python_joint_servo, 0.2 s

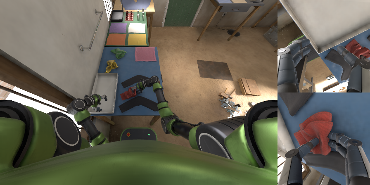R joints -12 10 83 68 -84 95, 503 37 782, -3 47 -88, 7 -88 -47, 20, tips 0 -20 145, 12 17 145, -12 18 145. L joints 34 -24 140 43 -91 125, 342 285 882, 13 -7 -99, 84 -51 15, 66, tips 0 42 146, 12 -41 147, -12 -41 147. Torso joints 589. Base. Head 0 63. Camera 95 0 1575, 45 0 -89, 0 -100 0
right.servo_j([-0.204, 0.169, 1.445, 1.184, -1.466, 1.658])
right.gripper.move(0.020)
right.move_thumb(0.000, -0.020, 0.145)
right.move_index(0.012, 0.017, 0.145)
right.move_middle(-0.012, 0.018, 0.145)
left.servo_j([0.598, -0.412, 2.447, 0.753, -1.583, 2.186])
left.gripper.move(0.066)
left.move_thumb(0.000, 0.042, 0.146)
left.move_index(0.012, -0.041, 0.147)
left.move_middle(-0.012, -0.041, 0.147)
torso.move(0.589)
base.move(0.000, 0.000, 0.000)
head.move(0.001, 1.101)

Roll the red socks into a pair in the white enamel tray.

right.servo_j([-0.239, 0.177, 1.490, 1.099, -1.481, 1.720])
right.gripper.move(0.016)
right.move_thumb(0.000, -0.016, 0.143)
right.move_index(0.012, 0.016, 0.145)
right.move_middle(-0.012, 0.016, 0.145)
head.move(0.003, 1.100)
